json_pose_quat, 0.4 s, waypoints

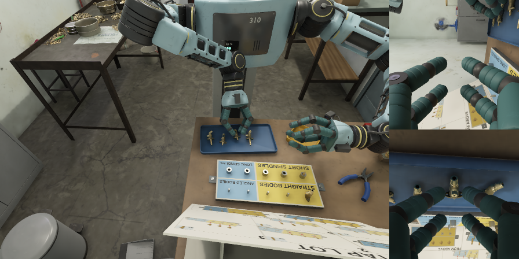R 361 -4 35, 61 12 -78, -19 98 1, 17, tips 19 -17 131, 19 16 131, -19 17 131, -19 -17 131. L 450 139 124, -1 -100 -1, 0 1 -100, 15, tips 19 16 131, 19 -16 131, -19 -16 131, -19 16 131. Base. Camera 845 -66 567, -67 -11 -74, -10 99 -6
{"right": {"position": [0.361, -0.004, 0.035], "rotation": [0.330, -0.088, 0.939, 0.035], "gripper": 0.017, "thumb": [0.019, -0.017, 0.131], "index": [0.019, 0.016, 0.131], "middle": [-0.019, 0.017, 0.131], "ring": [-0.019, -0.017, 0.131]}, "left": {"position": [0.450, 0.139, 0.124], "rotation": [0.003, -0.004, -0.709, 0.705], "gripper": 0.015, "thumb": [0.019, 0.016, 0.131], "index": [0.019, -0.016, 0.131], "middle": [-0.019, -0.016, 0.131], "ring": [-0.019, 0.016, 0.131]}, "base": [0.000, 0.000, 0.000]}

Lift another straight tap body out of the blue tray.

{"right": {"rotation": [0.322, -0.087, 0.942, 0.035], "gripper": 0.009, "thumb": [0.019, -0.013, 0.131], "index": [0.019, 0.011, 0.131], "middle": [-0.019, 0.012, 0.131], "ring": [-0.019, -0.012, 0.131]}, "left": {"index": [0.019, -0.015, 0.131], "ring": [-0.019, 0.015, 0.131]}, "base": [0.000, 0.000, 0.001]}
